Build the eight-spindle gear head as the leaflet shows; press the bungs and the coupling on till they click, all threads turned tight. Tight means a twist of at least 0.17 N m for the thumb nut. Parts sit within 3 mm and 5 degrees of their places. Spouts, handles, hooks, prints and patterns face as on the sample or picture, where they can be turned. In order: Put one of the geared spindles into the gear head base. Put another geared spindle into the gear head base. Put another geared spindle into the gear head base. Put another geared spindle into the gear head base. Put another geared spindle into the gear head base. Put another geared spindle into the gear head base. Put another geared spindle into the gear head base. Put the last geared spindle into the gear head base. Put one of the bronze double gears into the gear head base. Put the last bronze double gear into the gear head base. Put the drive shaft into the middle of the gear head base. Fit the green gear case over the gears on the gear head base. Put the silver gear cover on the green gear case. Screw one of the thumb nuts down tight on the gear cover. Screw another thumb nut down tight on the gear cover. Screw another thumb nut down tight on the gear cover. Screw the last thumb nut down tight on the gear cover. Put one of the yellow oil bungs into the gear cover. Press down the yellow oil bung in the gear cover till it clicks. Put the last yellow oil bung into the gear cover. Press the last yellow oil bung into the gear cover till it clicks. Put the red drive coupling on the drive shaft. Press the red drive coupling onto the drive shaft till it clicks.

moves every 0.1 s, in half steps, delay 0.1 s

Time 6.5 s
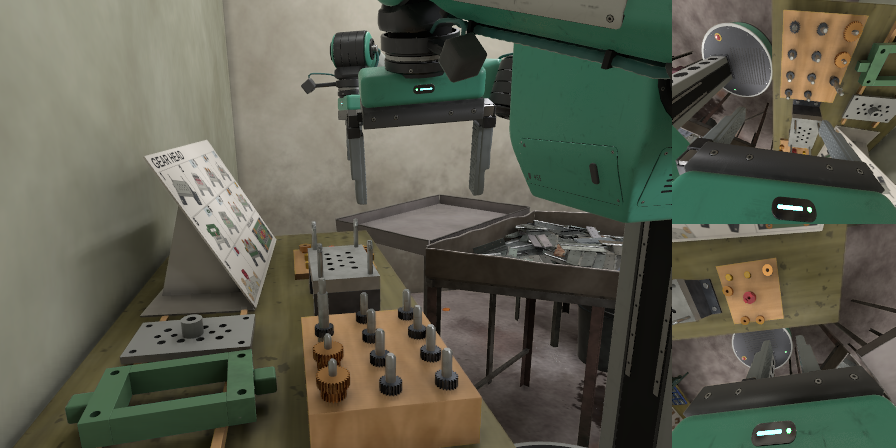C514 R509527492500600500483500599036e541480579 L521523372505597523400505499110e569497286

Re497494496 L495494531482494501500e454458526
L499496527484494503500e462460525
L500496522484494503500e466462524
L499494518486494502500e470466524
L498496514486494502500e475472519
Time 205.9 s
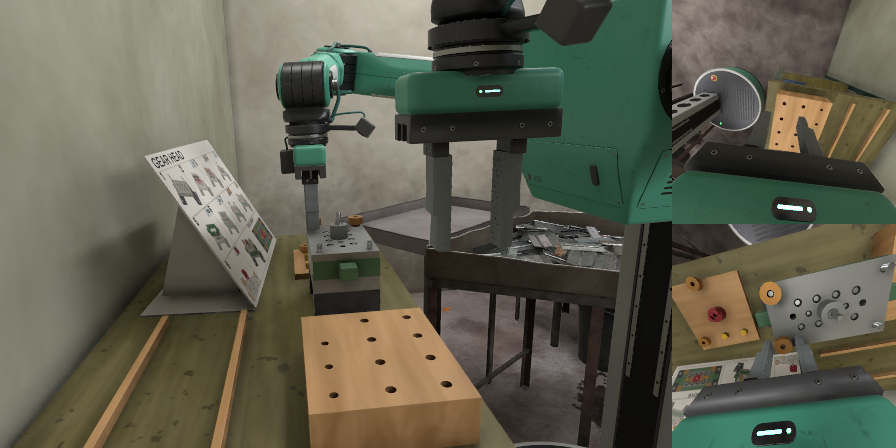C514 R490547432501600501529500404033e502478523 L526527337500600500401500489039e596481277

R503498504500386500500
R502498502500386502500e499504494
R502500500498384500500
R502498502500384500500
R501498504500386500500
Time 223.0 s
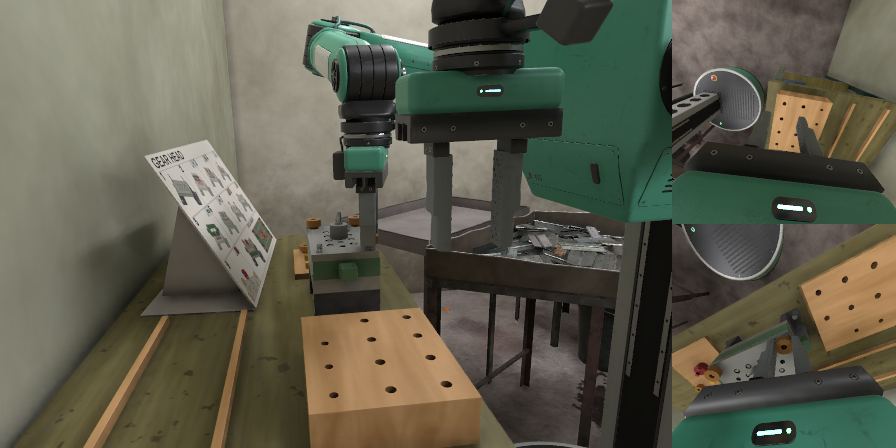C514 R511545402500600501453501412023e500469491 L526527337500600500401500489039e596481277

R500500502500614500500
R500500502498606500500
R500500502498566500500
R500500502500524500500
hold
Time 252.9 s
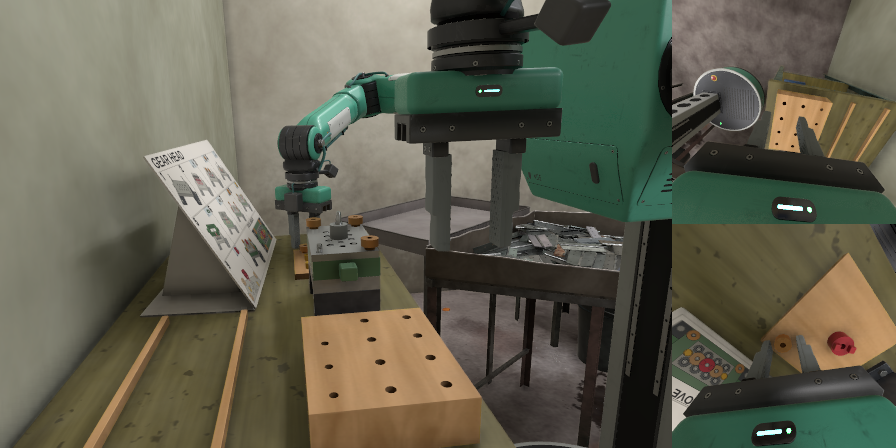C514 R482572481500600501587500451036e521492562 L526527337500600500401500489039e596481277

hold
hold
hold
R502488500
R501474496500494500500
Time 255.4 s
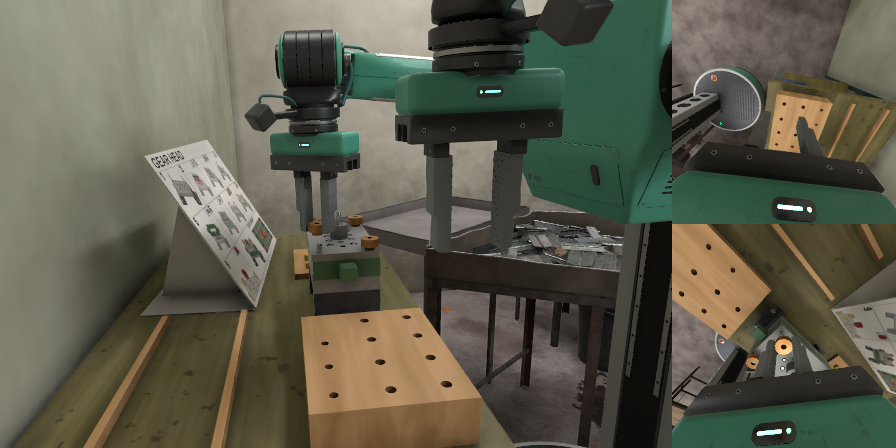C514 R493542399500600501409500542023e498481492 L526527337500600500401500489039e596481277

R502506500500496500500e499508496
Re500506498
hold
hold
R503498504
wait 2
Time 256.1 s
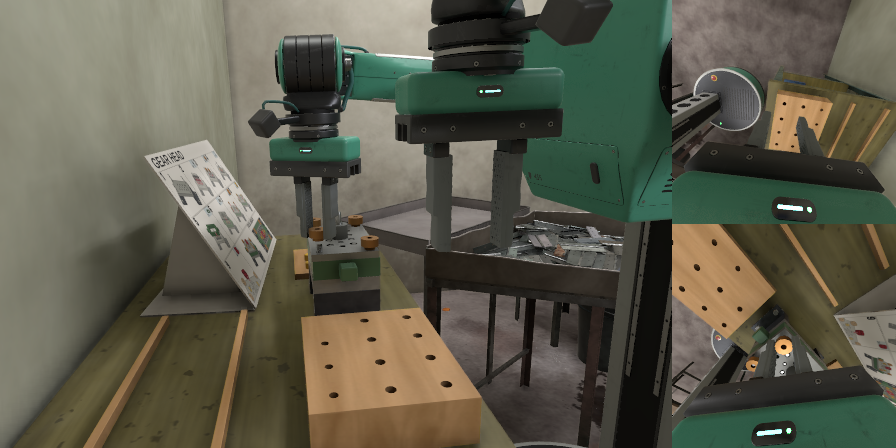C514 R493542400500600501409500541023e498482492 L526527337500600500401500489039e596480277

hold
hold
hold
R503498504
hold
R501498504
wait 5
R503502504498500500500
R505506503
R503510504
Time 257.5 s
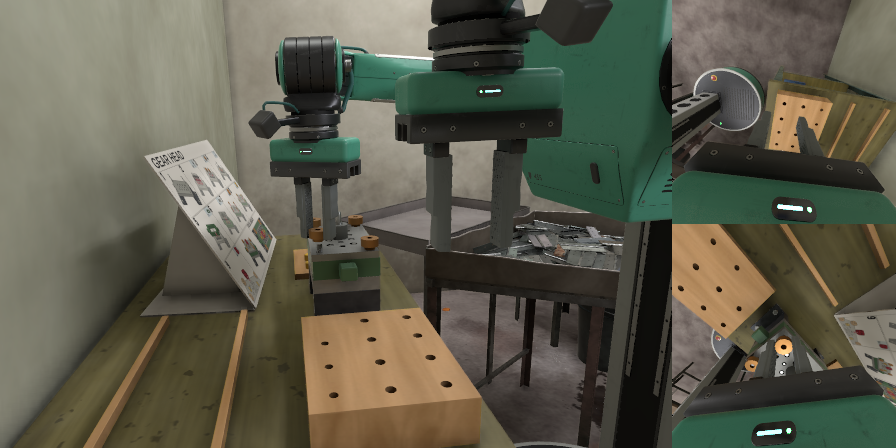C514 R494543400500600500409500542023e497483493 L526527337500600500401500489039e596480277

R502510502
R502508502
R502506502
R500504502
R500504502500508500500
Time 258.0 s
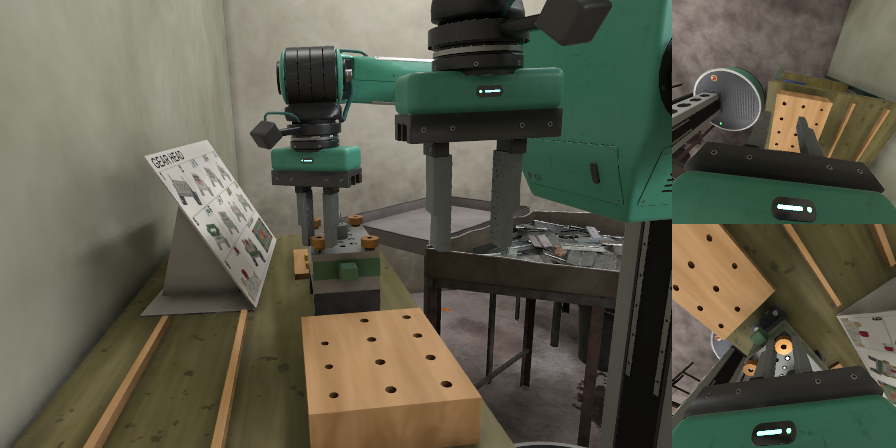C514 R494546400501600501409500541023e497484493 L526527337500600500401500489039e596480277

R502504502500548500500
R502504502500590500500
R502504502500610500500
R502504502500614500500e501490496
R502504500500614500500
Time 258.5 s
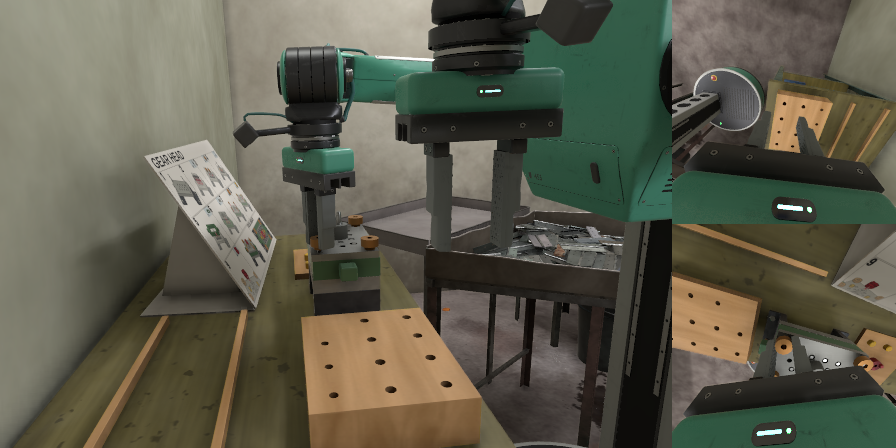C514 R494546400501600501474500597023e498482492 L526527337500600500401500489039e596481277

R500504500500614500500
R500504500500614500500
R500504500500614500500
R500504500500614500500
R500504500500614500500
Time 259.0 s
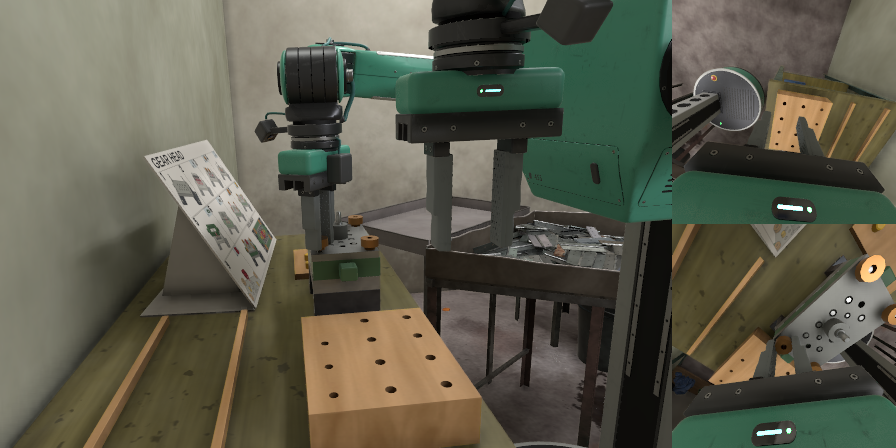C514 R494546399500600501573499569023e498480492 L526527337500600500401500489039e596481277

R500502502500614500500e502490498
R500502502500614500500
R500502502500614500500
R500502502498614500500
R500502502498614500500e502488498
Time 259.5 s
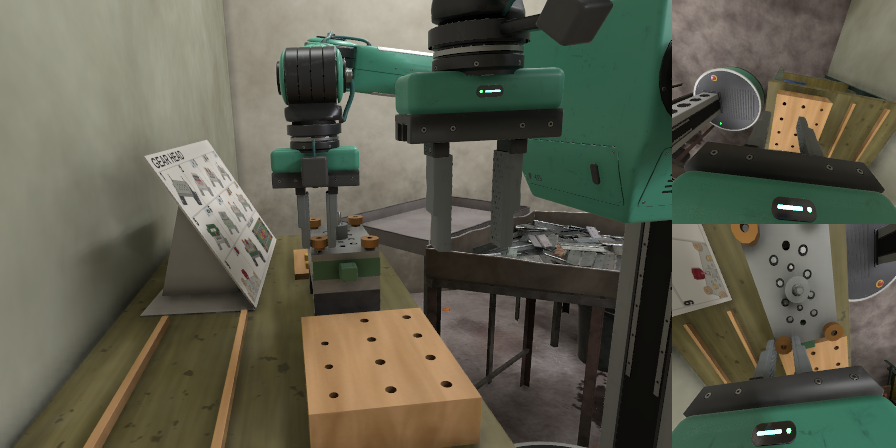C514 R494546399500600501598500479023e498477491 L526527337500600500401500489039e596481277

R500502502500614498500
R500502502500614500500
R500502502498614500500
R500502502498614500500e504484497
R500502502498614500500
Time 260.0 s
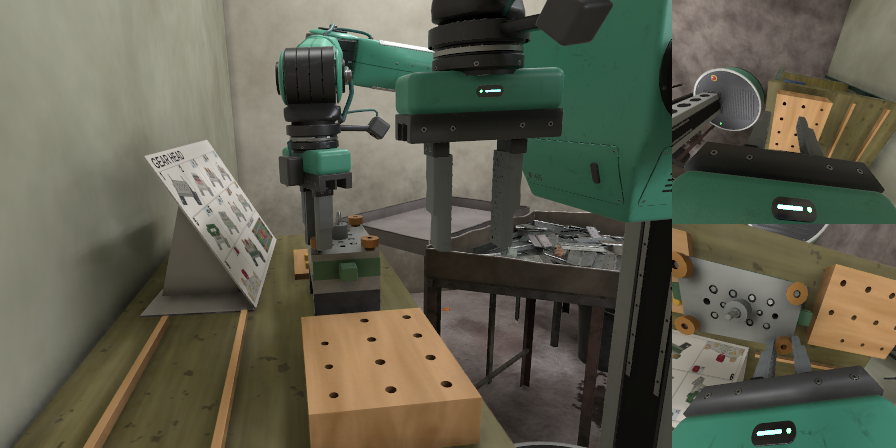C514 R493546400500600501529501404023e499473491 L526527337500600500401500489039e596481277

R500502502498614500500
R501500504498614500500
R500500502498614500500
R502500502498614500500
R502500502498614500500e506476491
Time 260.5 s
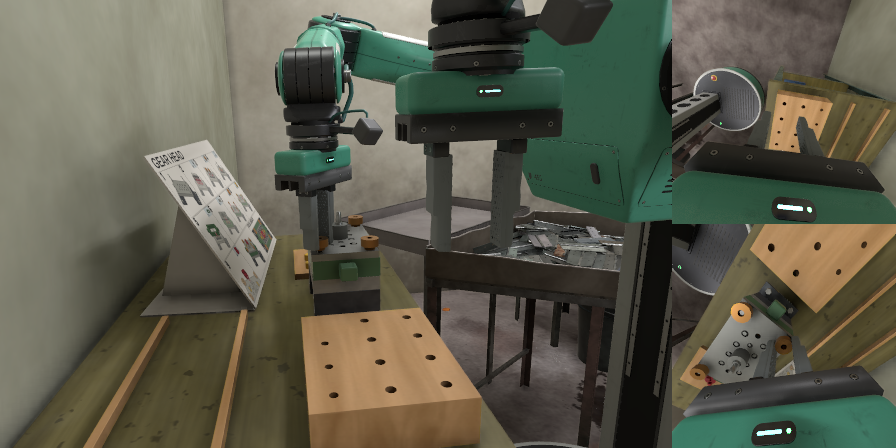C514 R493546400501600501429501429023e500468490 L526527337500600500401500489039e596481277

R502500502498606500500
R502500502498566500500
hold
hold
hold
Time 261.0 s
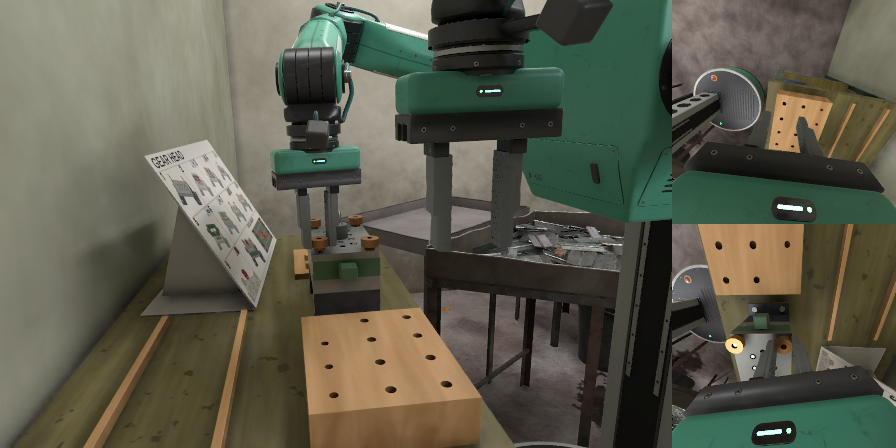C514 R493546400501600501404501473023e501464489 L526527337500600500401500489039e596481277

hold
R500500502498500500510
hold
hold
hold
R502498502500472500500
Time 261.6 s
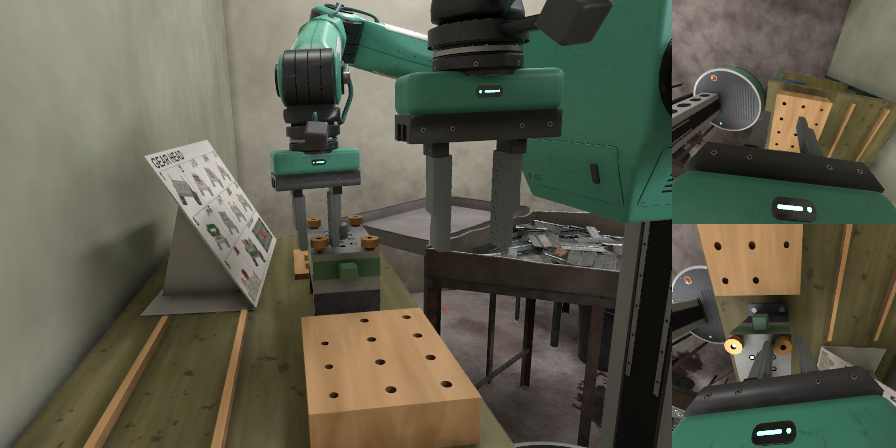C514 R493546400501600500405501470033e501464489 L526527337500600500401500489039e596481277

R502498502500426500500
R502498502500396502500
R503498504500388502500
R502498502500386500500
R502500502500386500500
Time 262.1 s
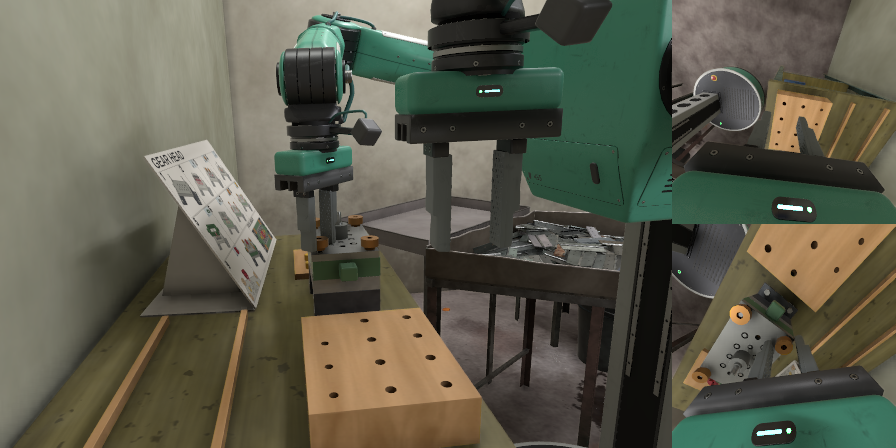C514 R494546400501600501462501408033e500470490 L526527337500600500401500489039e596480277

R500498502498384500500
R503498504500384500500
R502498502500386502500e498514498
R502498502500386502500
R502498502500386500500
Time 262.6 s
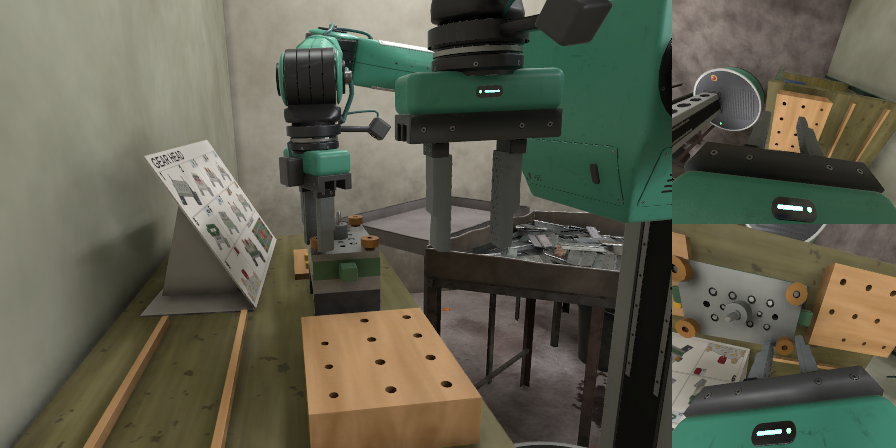C514 R494546400500600501573500431033e499474491 L526527337500600500401500489039e596481277

R500500502500386500500
R501500504498386500500
R502498502498386500500e498512500
R502498502500386500500
R502498502500386500500
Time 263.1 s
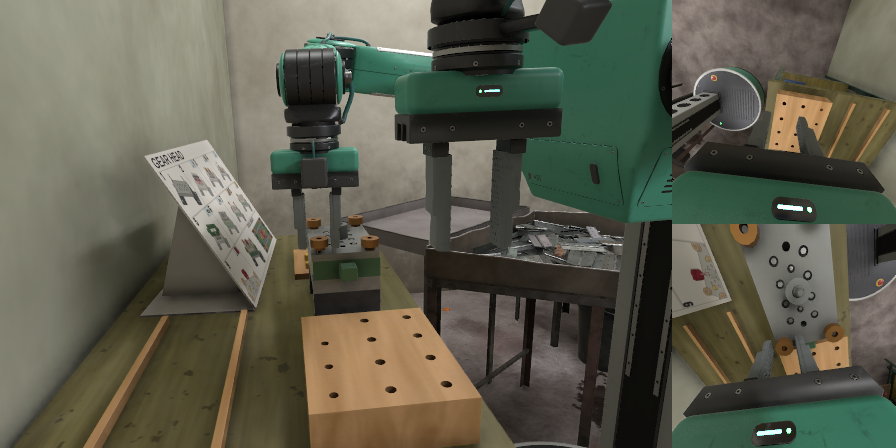C514 R493546400501600500598499522033e498478492 L526527337500600500401500489039e596481277

R500498502500384500500
R501498504500386502500
R503498504500386500500
R502498502500386500500e499508496
R500498502498386500500
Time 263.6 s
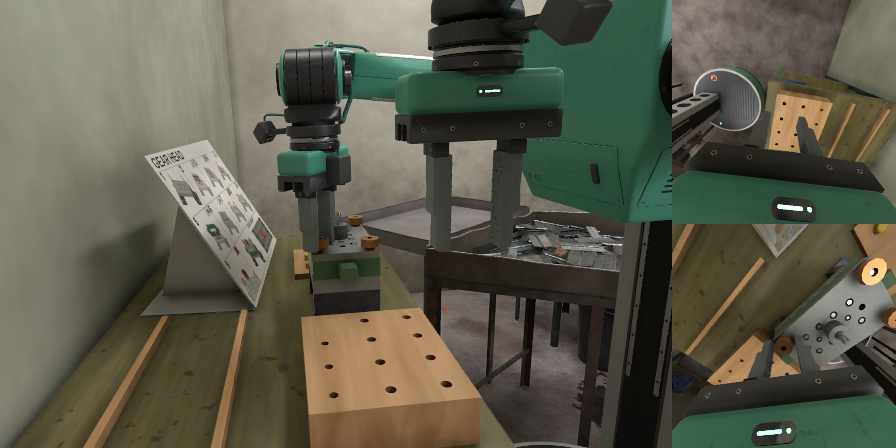C514 R493546400501600501526499597033e498482492 L526527337500600500401500489039e596481277

R502498502500386500500
R502498502500384502500
R502498502500384502500
R502498502500412500500
R502498502500458500500
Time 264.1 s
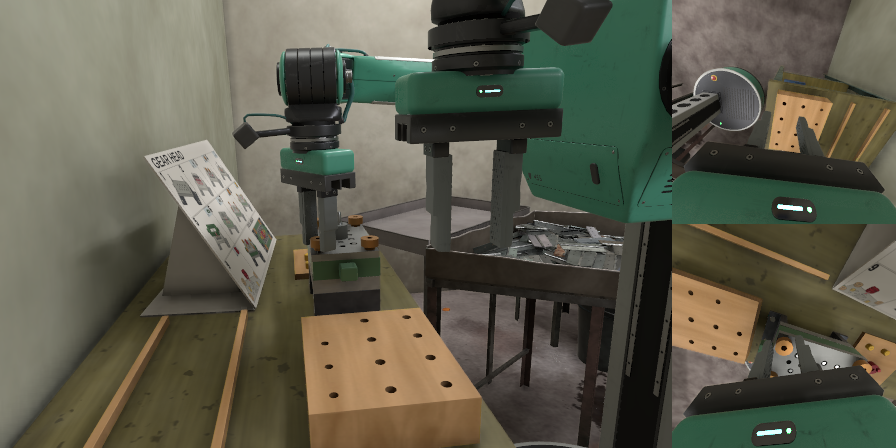C514 R494546400501600500431500573033e497484492 L526527337500600500401500489039e596481277

R501500504500490500467
hold
R502498502
hold
hold
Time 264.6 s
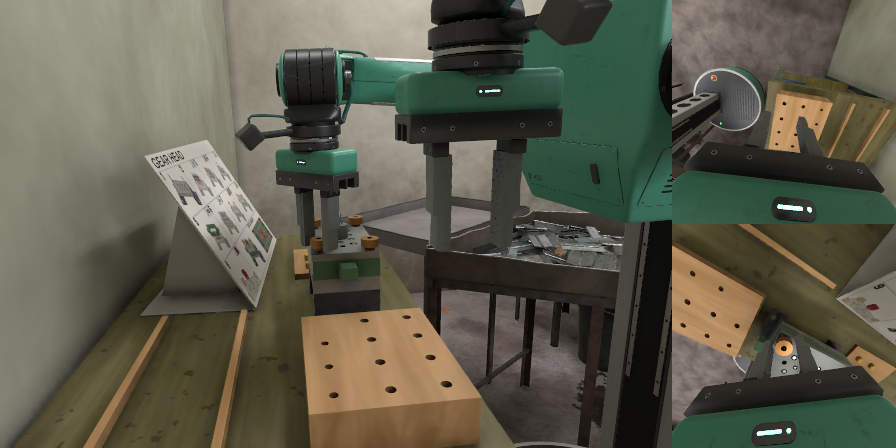C514 R494546400501600501428500570027e497484492 L526527337500600500401500489039e596481277

hold
hold
hold
R502498502500526500500
R502498502500572500500e501488496
R502498502500604500500
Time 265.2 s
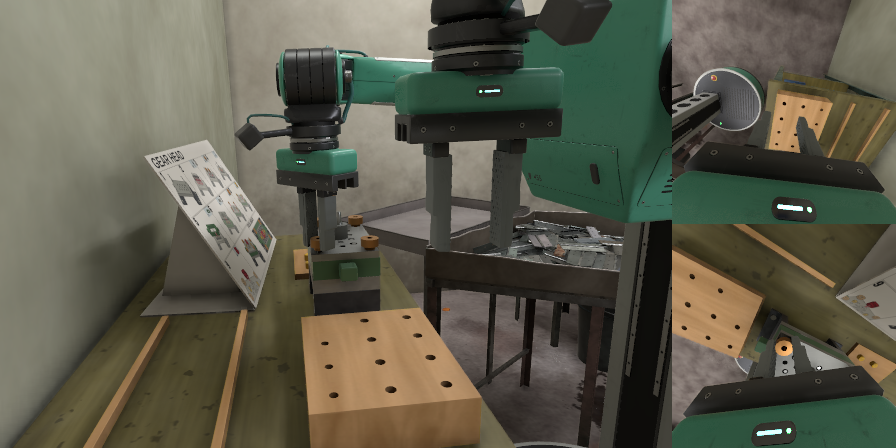C514 R493546400501600501448500586023e497483492 L526527337500600500401500489039e596481277

R502498502500612500500
R502498502500614500500
R502498502500614500500
R502498502500614500500
R502498502498614500500
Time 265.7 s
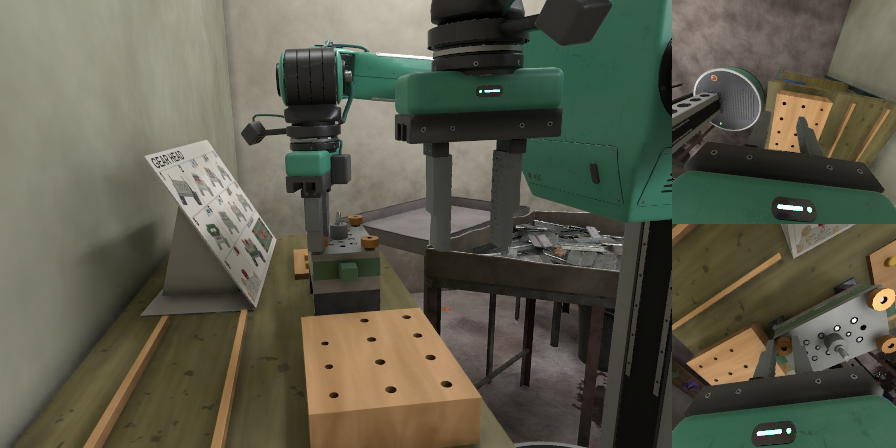C514 R493546400500600501541499591023e498481492 L526527337500600500401500489039e596481277

R502498502498614500500
R502498502500614500500e502490498
R502498502500616500500
R502498500498614500500
R502498500498614500500e502488498
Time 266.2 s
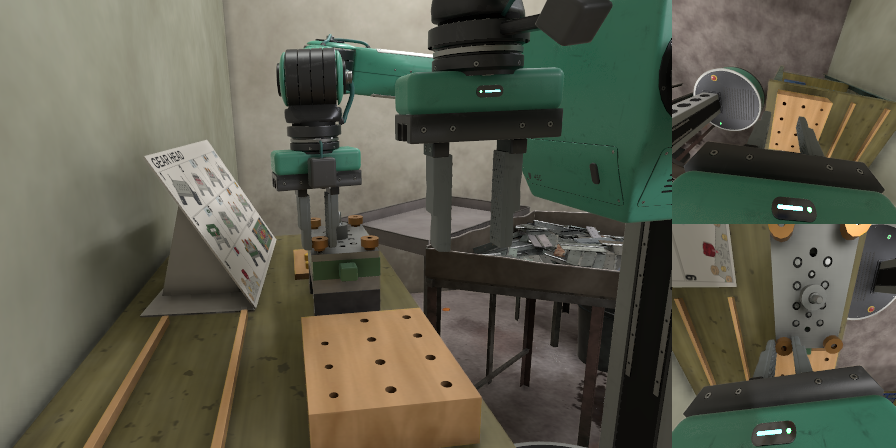C514 R494546400500600501600500505023e498478492 L526527337500600500401500489039e596481277

R500498500500614500500
R500498500498616500500
R500498500498616500500e503484495
R500498502498614500500
R500498502498614500500
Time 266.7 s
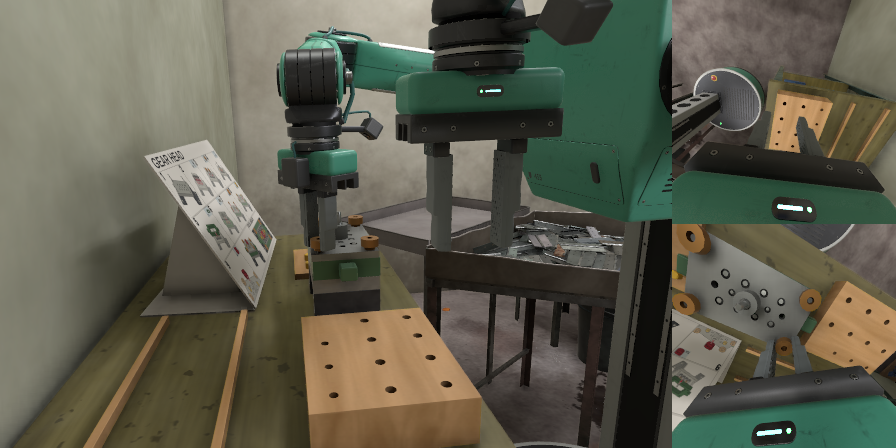C514 R494546400500600501541501409023e499473491 L526527337500600500401500489039e596481277

R500498502498614500500
R500498502498614500500
R500498502498614500500
R500498502498614500500e505480493
R500498502498616500500
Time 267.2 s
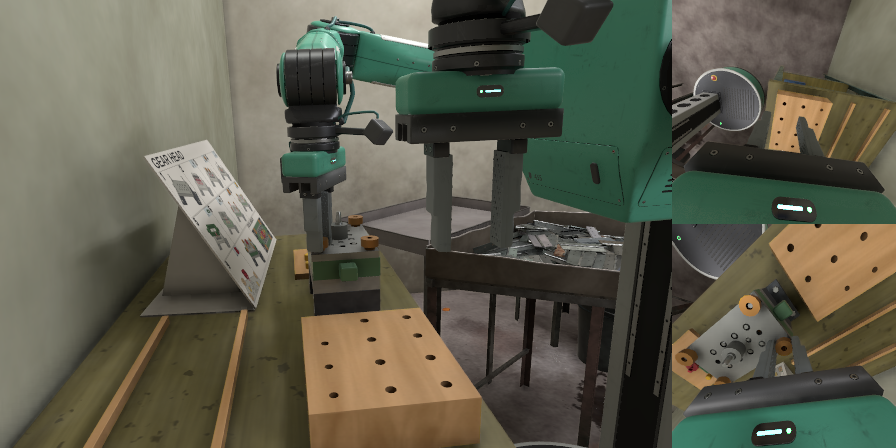C514 R494546400501600501447501415023e500469490 L526527337500600500401500489039e596480277

R500498502498616500500
R500498502498588500500
R500498502500542500500
R500498502500512500510
hold
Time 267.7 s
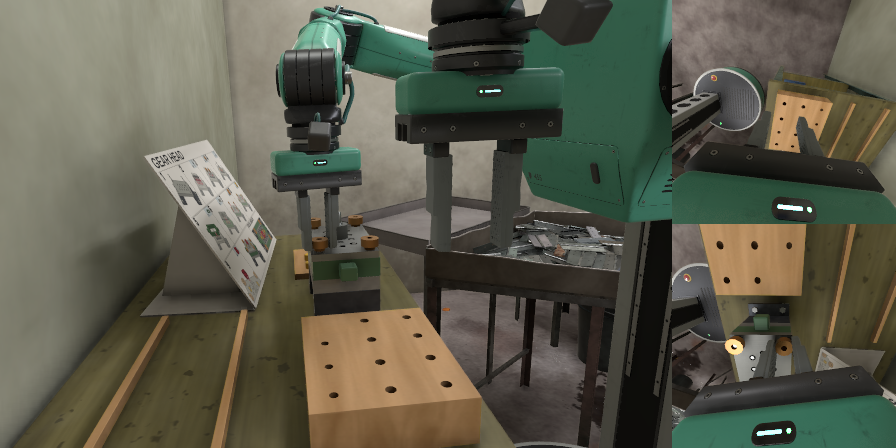C514 R494546400501600501404501473023e501466489 L526527337500600500401500489039e596480277

hold
hold
hold
hold
R503498504498450500500
R503498504498402500500
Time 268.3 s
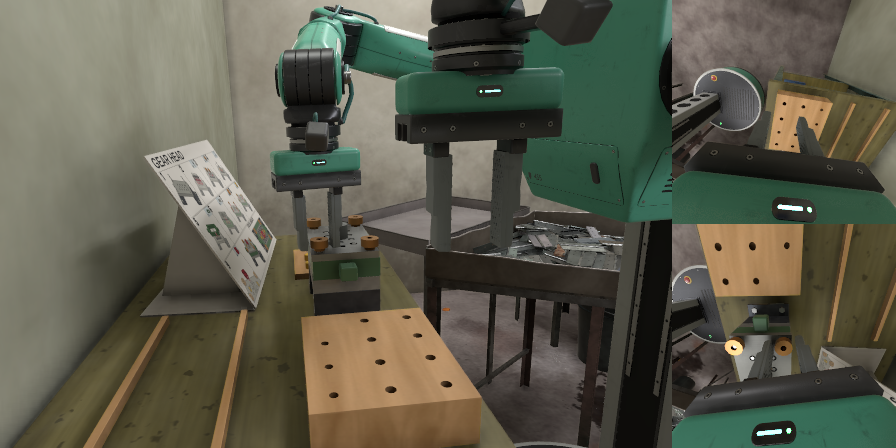C514 R494546400501600500409501459033e501466489 L526527337500600500401500489039e596480277

R501500504500388502500
R500498502500386502500
R502498502500386500500e496518499
R502498502500384500500
R502498502500386500500
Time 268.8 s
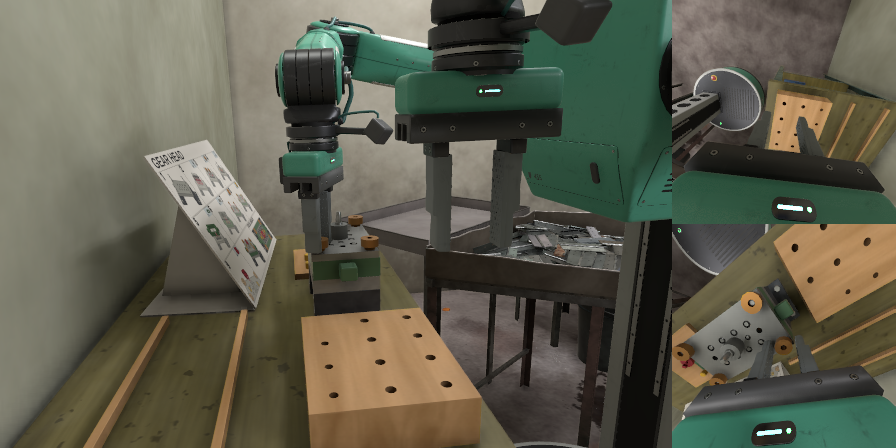C514 R494546400501600501505501400033e499472491 L526527337500600500401500489039e596480277

R502498502498386500500
R500498502498386502500
R503500504500386502500
R502498502500386500500
R502498502500384500500e498512502
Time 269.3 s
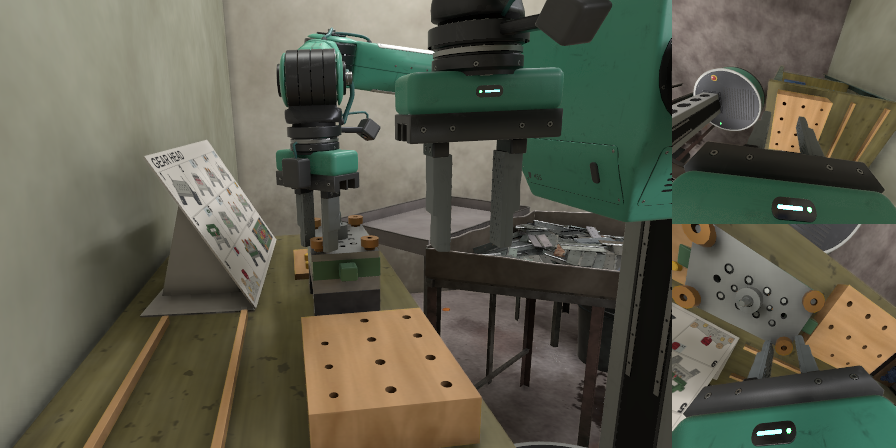C514 R494546400501600500591500458033e498477491 L526527337500600500401500489039e596480277

R500498502500386500500
R501498504500386500500
R503498504498386500500
R502498502498384500500
R502498502500384502500
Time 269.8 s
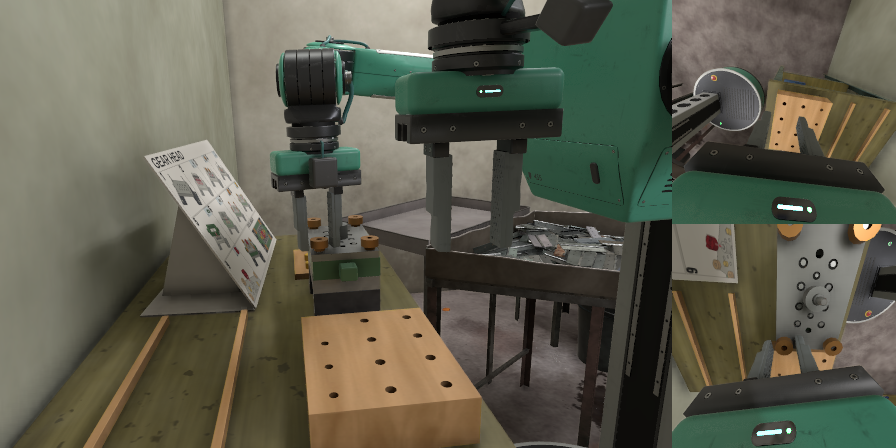C514 R494546400501600500579499561033e498480492 L526527337500600500401500489039e596480277

R502500502500386502500e500506498
R500498502500386500500
R500498502500386500500
R501498504500386500500
R503498504500386500500
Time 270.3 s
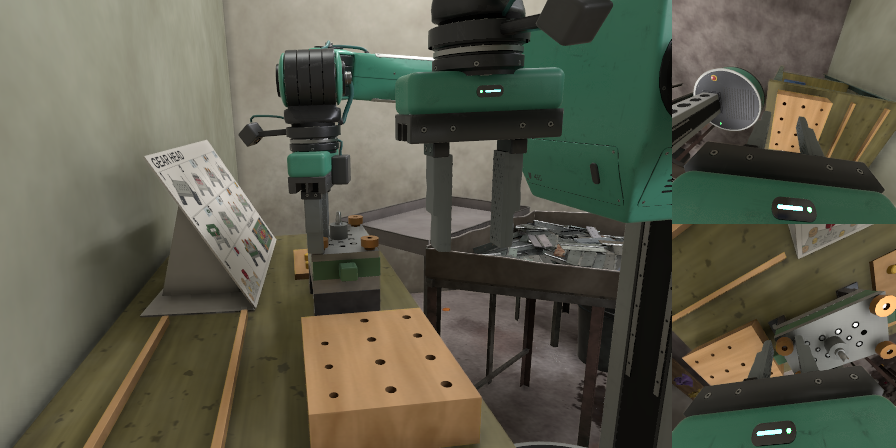C514 R493546400501600500493500600033e497483492 L526527337500600500401500489039e596481277

R502498502500384500500
R502498502500392502500
R502498502500434502500
R502498502500478500467
hold
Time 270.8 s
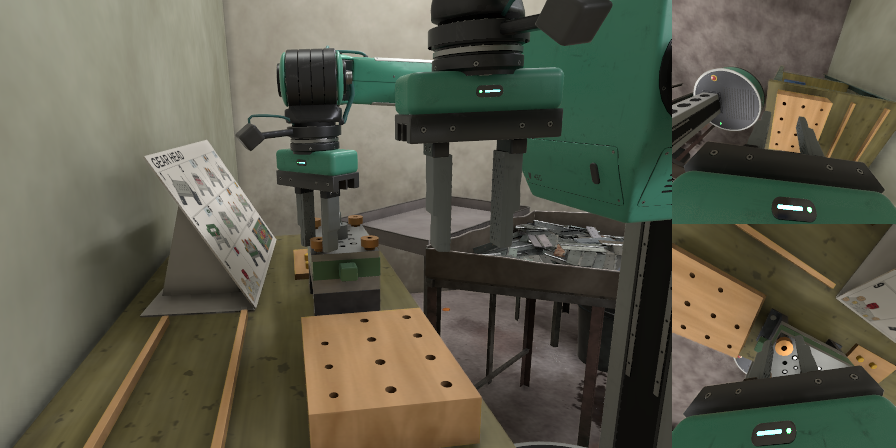C514 R494546400501600501428500569024e497485492 L526527337500600500401500489039e596481277

hold
hold
R503498504500508500500
R503498504500548500500e502490498
R503498504500592500500
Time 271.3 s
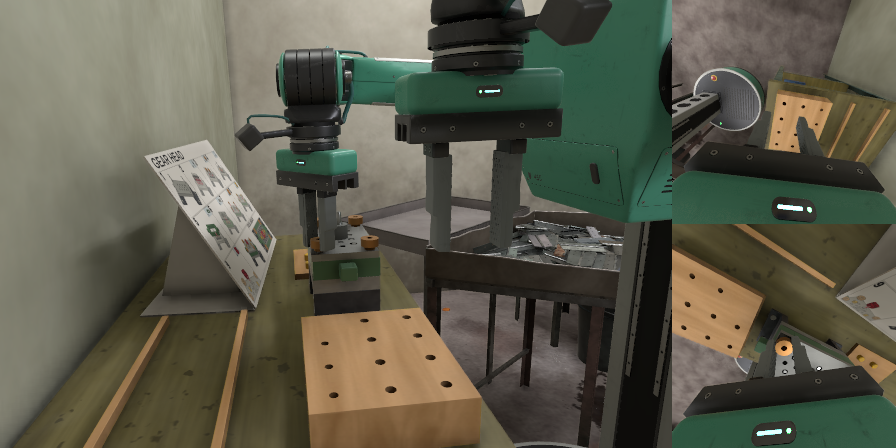C514 R493546400500600501448500585023e497483492 L526528337500600501401500489039e596481277

R502498502500610500500
R502498502500614500500
R502498502500614500500
R502498502500614500500
R502498502500614500500
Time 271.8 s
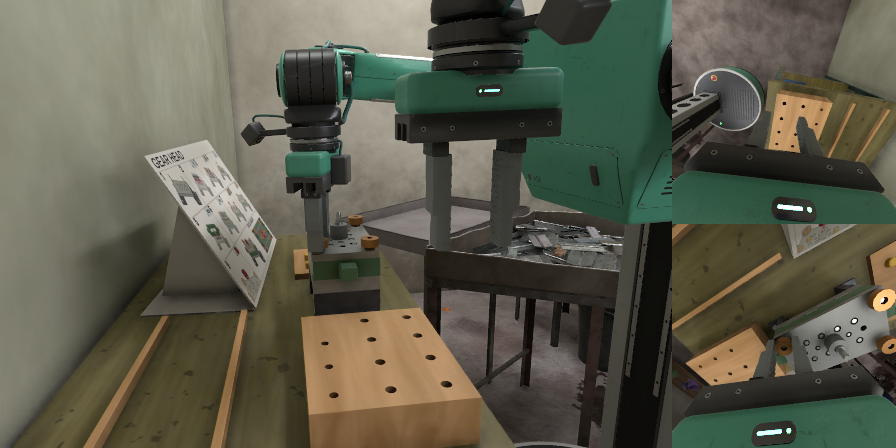C514 R493546400500600501551499586023e498481492 L526527337500600500401500489039e596481277

R502498502498616500500
R502498502498616500500e501486496
R502498502500614498500
R502498500498614500500
R502498500498614500500
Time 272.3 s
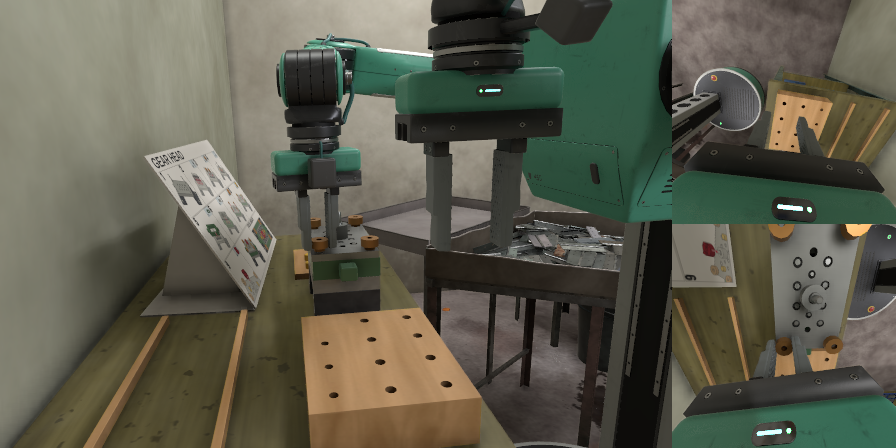C514 R494546400500600501600500494023e498478492 L526527337500600500401500489039e596481277

R502498500498614498500
R500498500498614500500
R500498500498614500500
R500500500498614500500e503482495
R500500500498616500500
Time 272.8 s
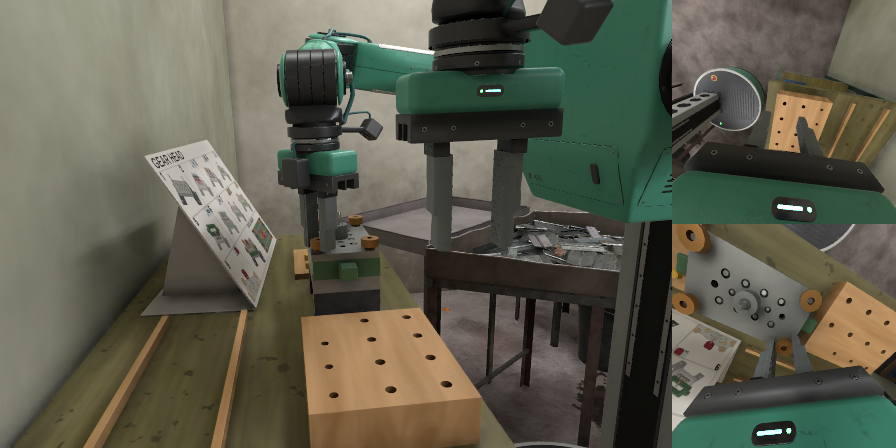C514 R494546400501600501541501409023e499474491 L526527337500600500401500489039e596481277

R500500500498616500500
R500500502498614500500
R500498502498614500500
R500498502498614500500
R500498502498614500500
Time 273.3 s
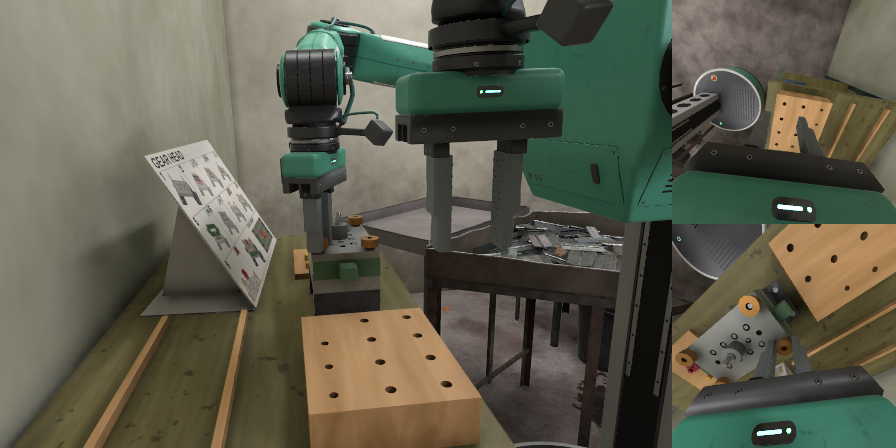C514 R494546400501600501438501421023e500470490 L526527337500600500401500489039e596481277

R500500502498614500500e505480495
R500500502498608500500
R500498502498568500500
R500498502500522500510
hold
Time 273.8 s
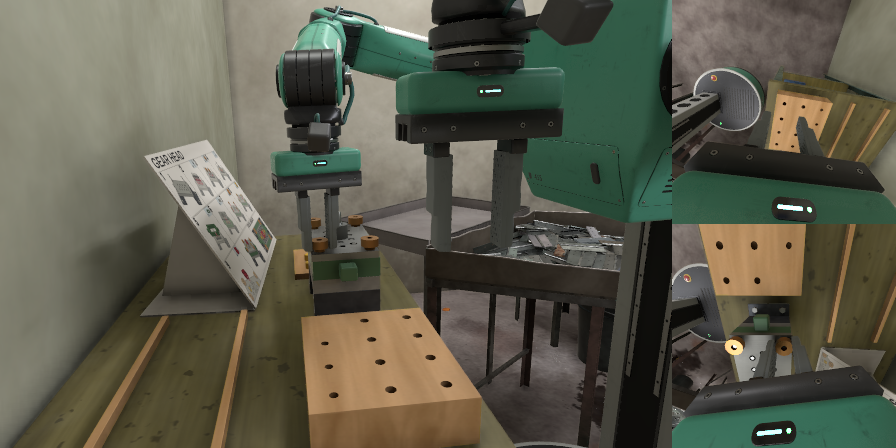C514 R494546400501600501404501473032e501466489 L526527337500600500401500489039e596481277

R500498502498500500500
hold
R503498504
hold
hold
R502500502500452500500
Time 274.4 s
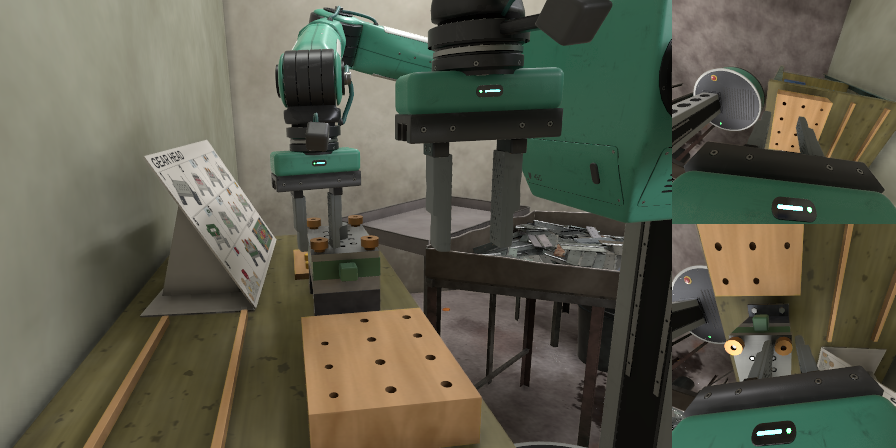C514 R493546400501600500404501473033e501466489 L526527337500600500401500489039e596481277

R502500502500402500500
R500498502500386502500
R501498504500386502500
R503498504500386500500
R502498502500386500500
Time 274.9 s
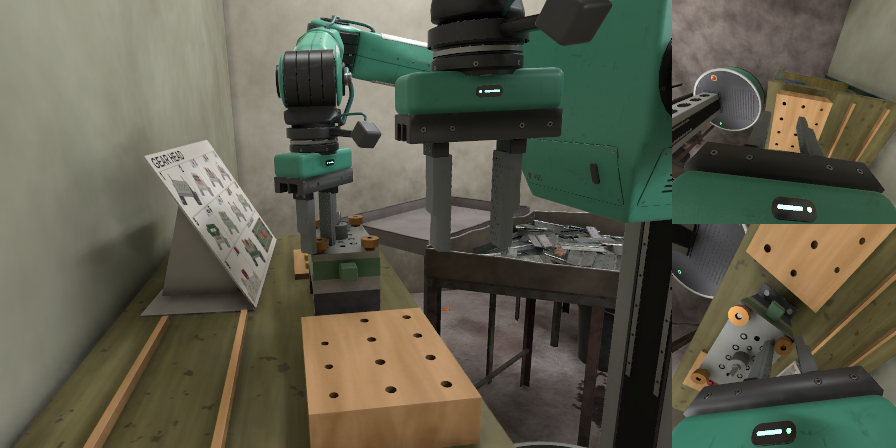C514 R493547400501600501472501404033e499472491 L526527337500600500401500489039e596481277

R502498502498386500500e496516503
R502498502498384500500
R502498502500384502500
R502498502500386502500
R500498502500386500500
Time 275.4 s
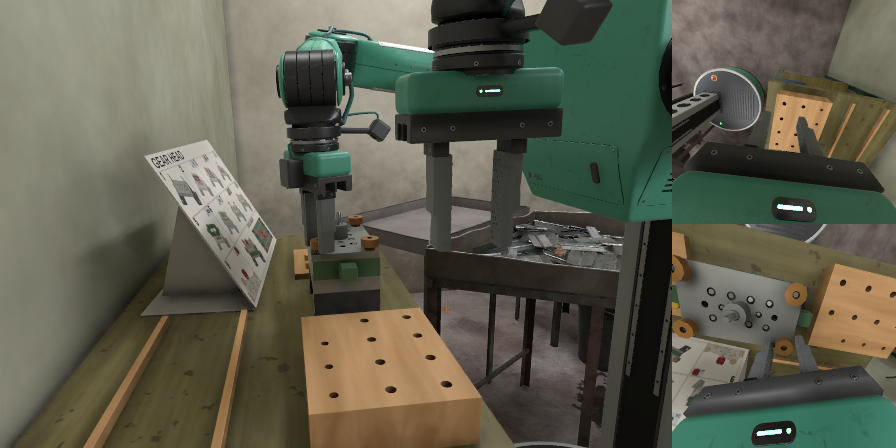C514 R494547400500600501565500424033e498476491 L526527337500600500401500489039e596480277

R501498504500386500500
R503498504498386500500
R502498502500386500500e500508498
R500498502500386500500
R502498502500386500500
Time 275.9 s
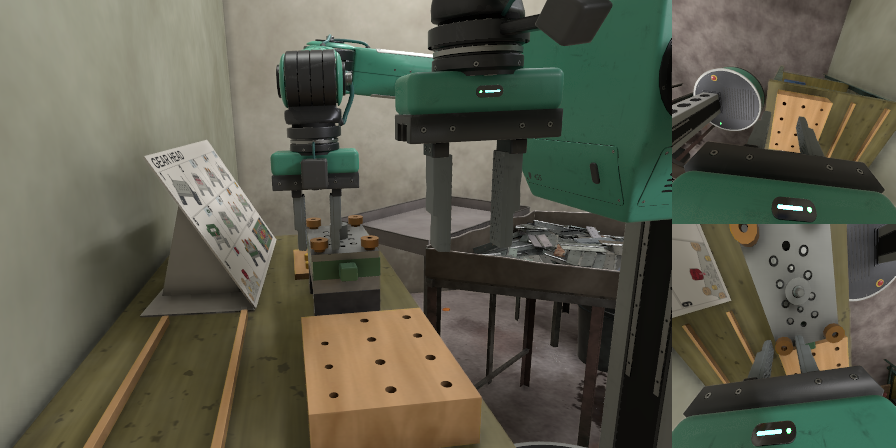C514 R494547400501600501598499522033e498479492 L526527337500600500401500489039e596481277

R503498504500386500500
R503500504500386500500
R500500502498386500500
R500498502498386500500e499504496
R502498502500384502500
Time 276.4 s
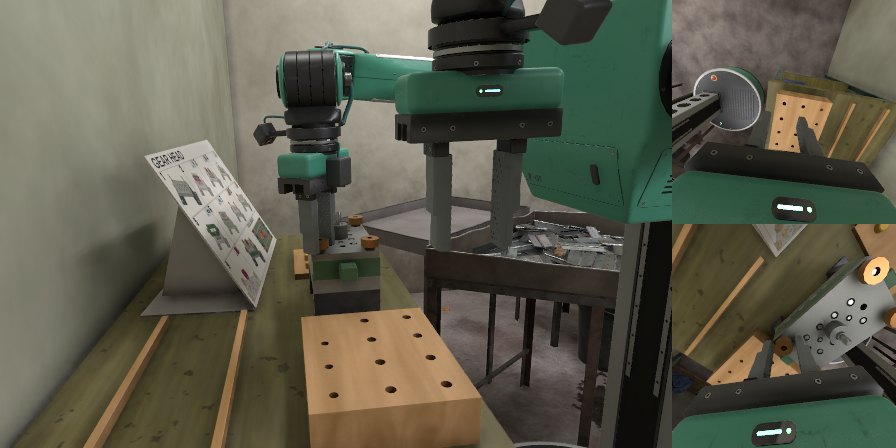C514 R493547400501600500526500597033e498482492 L526527337500600500401500489039e596481277

R502498502500384502500
R502498502500386500500
R501498504500394500500
R501498504500434500500
R502498502500478500467
